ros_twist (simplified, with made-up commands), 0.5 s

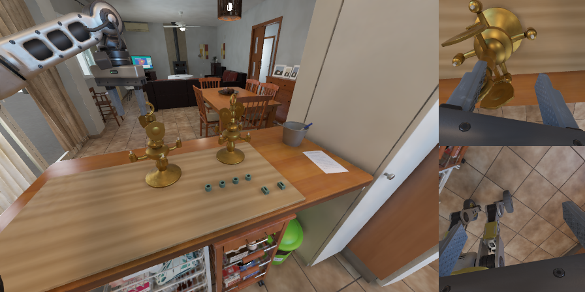R 340 -301 217, 0 0 -100, 0 -100 0, 110. L 435 427 292, 0 0 -100, -38 92 0, 56. Base. Head 20 31. Camera 124 31 429, 80 30 -52, 35 -94 0

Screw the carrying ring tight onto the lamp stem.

right_twist: {linear: {x: 0.000, y: 0.000, z: 0.000}, angular: {x: 0.00, y: 0.00, z: 0.00}}
right_gripper: {position: 0.110}
left_twist: {linear: {x: 0.043, y: 0.051, z: 0.000}, angular: {x: 0.01, y: -0.01, z: 0.32}}
left_gripper: {position: 0.056}
cmd_vel: {linear: {x: 0.000, y: 0.000}, angular: {z: 0.000}}
head: {pan: 0.00, tilt: 0.00}
